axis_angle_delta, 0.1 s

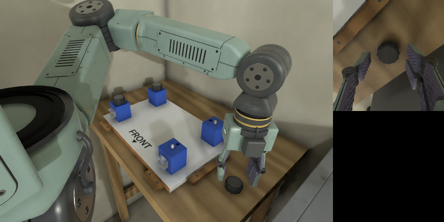R 542 -136 47, 1 0 -100, 58 -81 0, 56. Base. Camera 214 -207 410, 65 54 -54, 63 -78 -2

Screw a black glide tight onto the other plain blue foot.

position: 0.0 0.0 -1.1; rotation: -0.27 0.93 -0.25 0.2
